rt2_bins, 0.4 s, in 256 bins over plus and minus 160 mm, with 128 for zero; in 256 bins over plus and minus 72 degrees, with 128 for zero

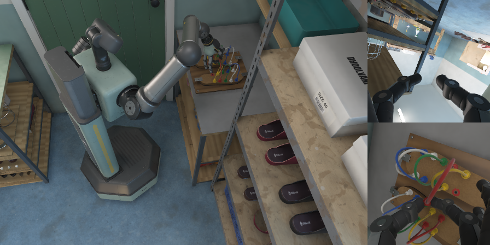R 627 -199 932, 40 -27 -87, -91 1 -42, 6, tips 0 -15 143, 23 78 145, 0 9 145, -23 78 145. L -82 306 407, -99 -9 -7, 11 -95 -30, 21, tips 0 20 145, 23 -101 130, 0 -19 147, -23 -102 129. Base. Camera -307 -932 2089, 37 39 -84, 76 -64 4

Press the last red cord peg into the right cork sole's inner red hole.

0 112 138 103 100 154 167 255 128 128 129 128 127 129 128 129 130 128 127 129 128 128 128 128 128 128 213 128 128 128 128 128 128 128 128 128 128 128 128 128 128 128
